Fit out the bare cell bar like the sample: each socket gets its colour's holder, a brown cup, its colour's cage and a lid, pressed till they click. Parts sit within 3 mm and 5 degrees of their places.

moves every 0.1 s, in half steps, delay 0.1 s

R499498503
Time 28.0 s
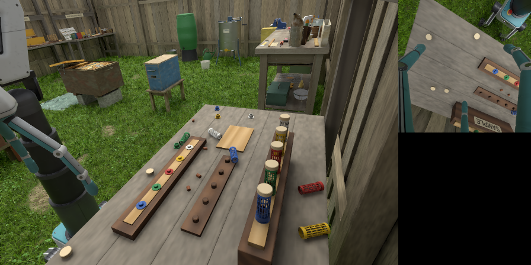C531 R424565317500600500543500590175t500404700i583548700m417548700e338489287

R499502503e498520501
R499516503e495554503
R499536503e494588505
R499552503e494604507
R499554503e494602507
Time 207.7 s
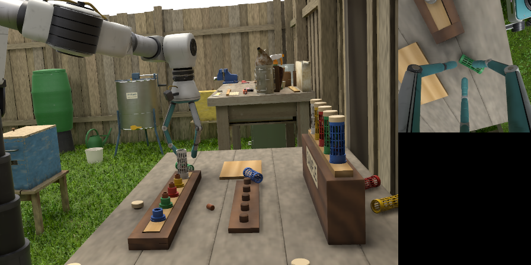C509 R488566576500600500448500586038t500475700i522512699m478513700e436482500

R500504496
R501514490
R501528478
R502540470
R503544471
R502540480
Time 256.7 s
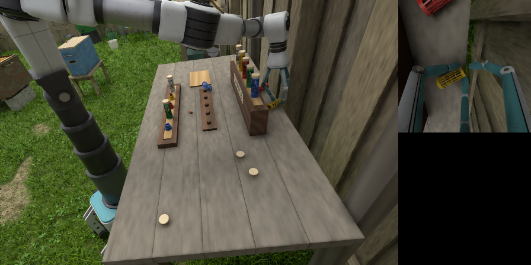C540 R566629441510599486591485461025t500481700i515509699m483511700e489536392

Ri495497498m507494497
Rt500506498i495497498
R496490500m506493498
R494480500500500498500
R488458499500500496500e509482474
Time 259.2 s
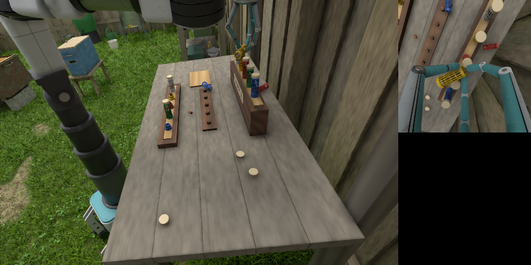C540 R524571448492599515599507508019t500482699i509505697m483510699e491515355

R347502526555430532500
R347508526559432529500
R349518526561434527500
R351540526565438523500
R353560526569442519500
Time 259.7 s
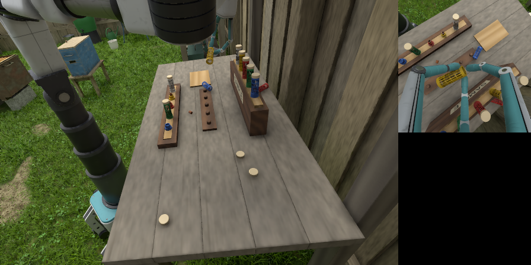C540 R493573454462584539582512555019t500482699i509505697m483510699e485518341

R355576526571448515500
R357584526574452513500
R357590526576456509500
R357594526578460507500e480558491
R357592526580466505500
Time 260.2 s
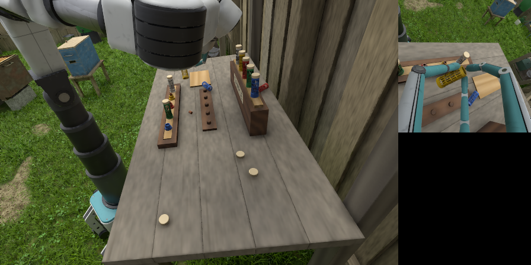C540 R464588461439555557559484579019t500482699i509505697m483510699e480526335

R365588524576472503500
R389572521564480503500
R417552517548488500500
R450530510
R474514505514496499500
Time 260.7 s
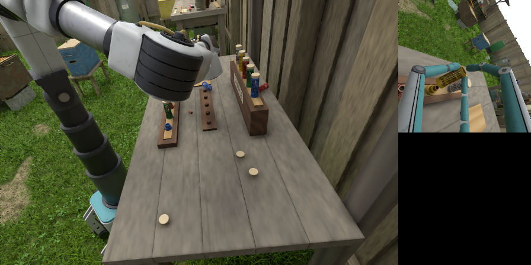C540 R443599465430529565549454574019t500482699i509505697m483510699e476540337

R488502501
hold
R496498500
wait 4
R498500500
hold
hold
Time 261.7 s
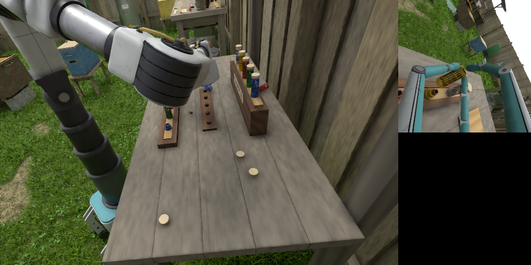C540 R442600466429528565549452573019t500482699i509505697m483510699e476541337

hold
hold
R504506504
R510514504502500498500
R516524507
R518530507
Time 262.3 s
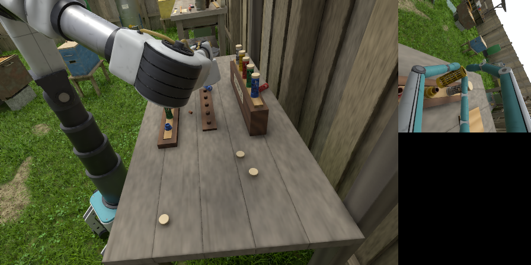C540 R443602466429528565548451573019t500482699i509505697m483510699e476543338

R512528505
R508524502
R508516494
R510510488
R515508485m507493497
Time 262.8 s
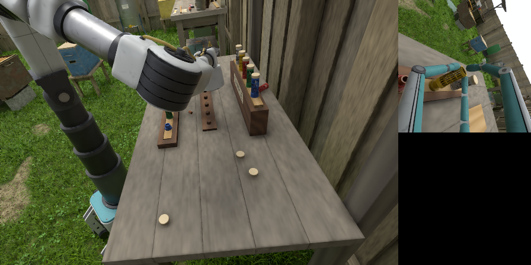C540 R446607466429528565548451573019t500482699i509505697m483510699e476545340

R515510485
R510512488
R504512494t500504499m505494498
R500510498t500501500m502498500
Rt500499500m499500500
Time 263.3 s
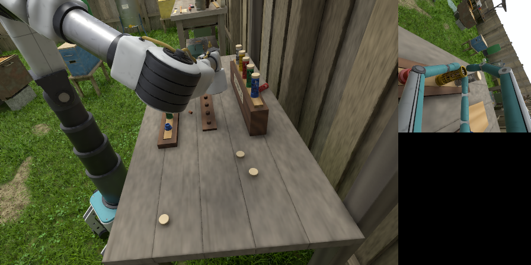C540 R448609464430528565548451573019t500482699i509505697m483511699e475546339

Rt500499500i501501500m498500500
Rt500498500i502501500m498500500
Rt500498500i503502500m498501500
Rt500495500i507504501m496502500
Ri509505502
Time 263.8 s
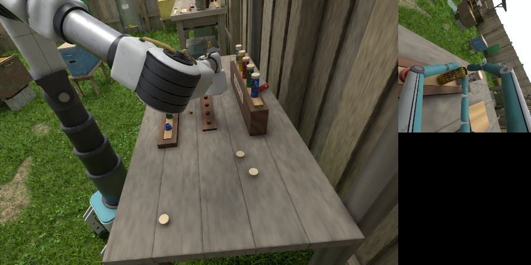C540 R448610464430528565548451573028t500478699i513508697m480512699e475546340

Rt500497500i508504502m498500500
hold
R498496500500500498500i503501501
R496488500496500494500i502501501
R496478502491500488500
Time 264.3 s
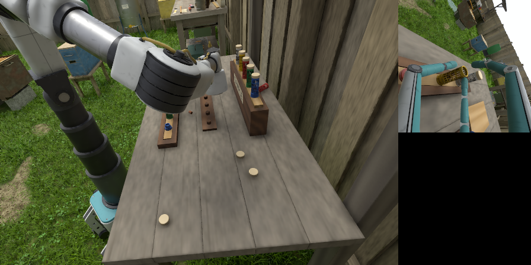C540 R448609464430528565548451573037t500475699i521512699m478513699e475546339

R496466502477500475500e523438487
R494458504466500463500t500503500i497499500m502499500
R494458506454500450500t500505500i495498500m504498500
R492464510448500442500t500505500i495497500m504498500
R491470512445500438500t500505500i496497500m504498500
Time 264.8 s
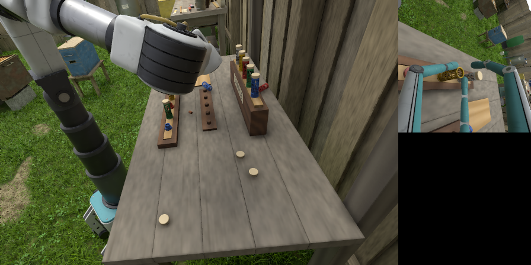C540 R448605463439558554536459584029t500480699i517510700m481511699e480533338

R491474516443502434500t500505500i496497500m504498500
R493476518441504431500t500505500i495497500m504498500
R495480520441504431500t500505500i495498500m504498500
R497482520443504432500t500505500i495498500m504498500
R497484520445504434500t500505500i495497500m504498500
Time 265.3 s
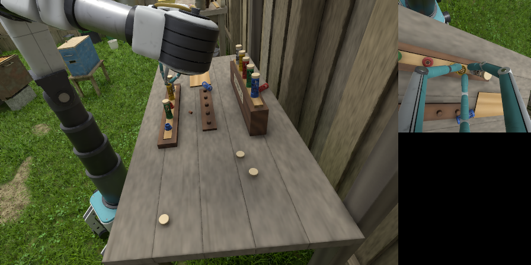C540 R449604464473593523522483596013t500488699i510506700m487508699e487535358

R495486516454502444500t500505500i496497500m504498500
R496488510464502456500t500505500i496497500m504497500
R498492504477502473500t500505500i495497500m504497500
Rt500505500m504497500
Rm504498500
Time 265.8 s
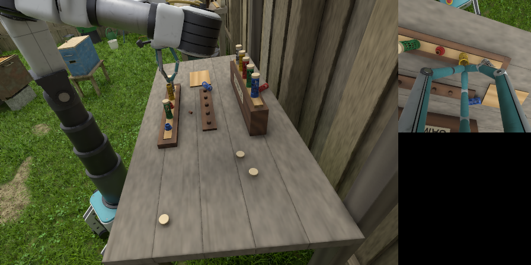C540 R450603465499600501521499598000t500495700i505503700m493504700e490537382

R498498500m505497500
Rt500505498i494496497m504497498
Rt500507497i491494496m506496497
R496498500
R490504498t500506498
R484512495
R482522495
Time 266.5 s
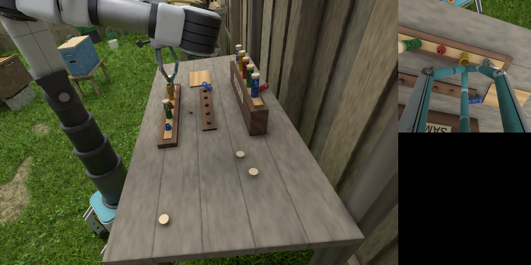C540 R450603465500600500521500598000t500496700i504504700m494503700e489538383

R486528497i493495497
R492532498
R496534498t500505498
R496530498
R496534494t500509496i489493495m510494496
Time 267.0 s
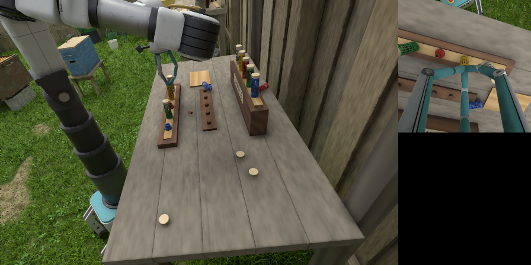C540 R448608464500600501521499598000t500496700i504503699m495503699e488540382

R498534494t500510496i488493495
R498532494i488493496
hold
hold
R498512494t500509498i490494497m508496498
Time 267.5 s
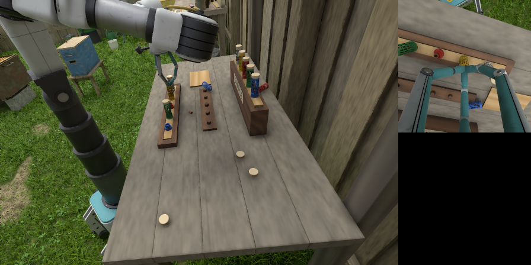C540 R448608465501600502521498598000t500496699i503502698m495502698e488540382

R498496494t500501499i498498499m502499500
R498494494t500493500i506503500m495503501e504488496
R496494496t500490500i509504501m492504501
hold
R496496498t500491502i507504502m493504502
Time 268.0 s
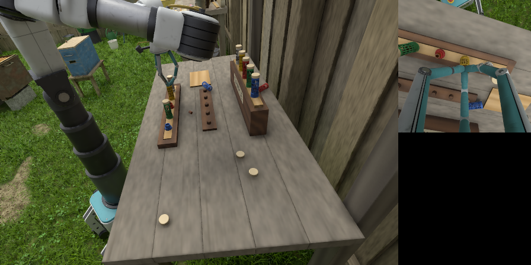C540 R449608464500600500521500598004t500492698i507504698m492504698e489539382

R498490498t500491502i507504502m494504502
R502480498498502500500t500491502i507504502m493505502
R520460501500514498500i507504502m493504502
R542440504500528498500t500498500i505502500m496502500
R574424505500550496500t500494500i506503500m494503500
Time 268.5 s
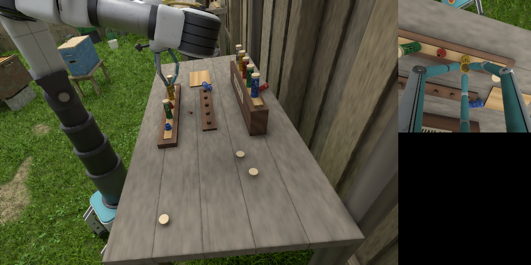C540 R450604464500600500525500597023t500482700i515509700m484509700e490537382

R600416504500568496500t500489500i509505500m491505500
R618414507502582496500i507505500
R626412507502588494500
R630412508502590494500
R630414508504590494500
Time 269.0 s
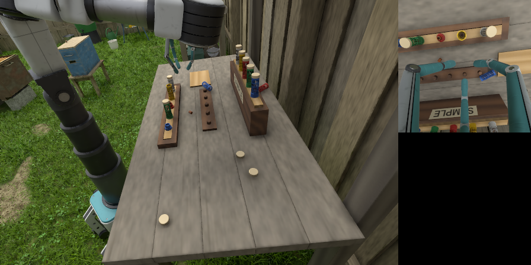C540 R471589465503600500566498575045t500471700i525515700m475514700e492528377

R632422508504590494500e509458486
R632432508506590494500e506464492
R632452508506590494500e506470500
R632470508506590492500e504482504
R632484508506590492500
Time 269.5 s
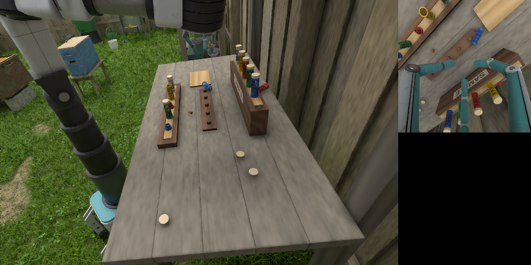C540 R497576466506600500597494524046t500471700i525515700m475514700e494521377

R632492508508590492500
R632496508508590494500
R632496508510588492500
R630496508510588492500
R630498508510588492500
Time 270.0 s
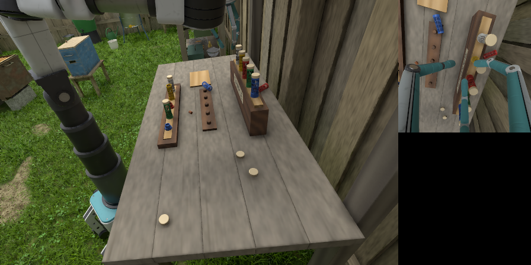C540 R524575468510600500593491464046t500471700i525515700m475514700e494521381

R622504507510584492500
R610516505510574494500
R580540503508554494500e497512530
R552566502504536496500e493520518
R532588501
